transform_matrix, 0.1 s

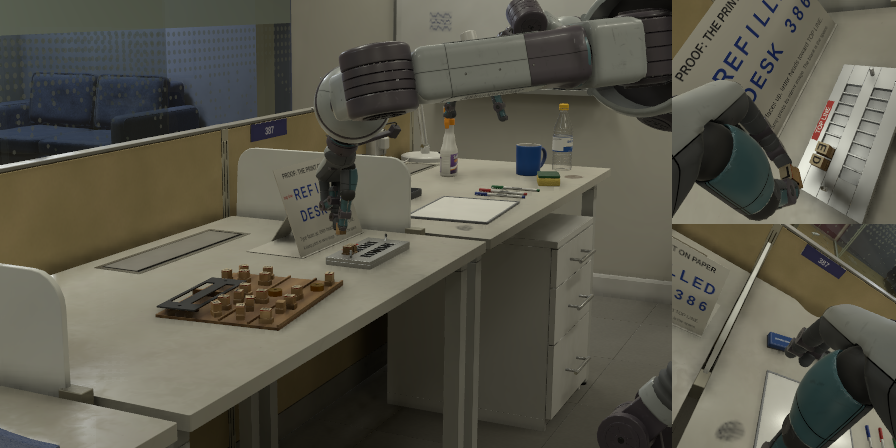R 647 -248 288, 0 0 -100, 100 0 0, 119, tips 21 -14 152, 30 130 154, 6 130 155. L 711 221 95, -11 10 -99, -88 46 14, 2, tips 21 -42 153, 24 -75 155, 9 -55 80. Base. Camera -602 2032 555, 58 -79 -20, -81 -59 0
right matrix: 0.001 1.000 -0.001 0.647 1.000 -0.001 0.000 -0.248 0.000 -0.001 -1.000 0.288; gripper: 0.119; thumb: 0.021 -0.014 0.152; index: 0.030 0.130 0.154; middle: 0.006 0.130 0.155
left matrix: -0.470 -0.875 -0.111 0.711 -0.882 0.461 0.099 0.221 -0.035 0.145 -0.989 0.095; gripper: 0.002; thumb: 0.021 -0.042 0.153; index: 0.024 -0.075 0.155; middle: 0.009 -0.055 0.080
base: 0.000 0.000 0.000

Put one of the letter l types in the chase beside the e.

right matrix: 0.001 1.000 -0.001 0.647 1.000 -0.001 0.000 -0.249 0.000 -0.001 -1.000 0.288
left matrix: -0.177 -0.977 -0.117 0.716 -0.980 0.163 0.117 0.191 -0.096 0.135 -0.986 0.095; gripper: 0.000; thumb: 0.023 -0.054 0.149; index: 0.026 -0.063 0.151; middle: 0.009 -0.055 0.079
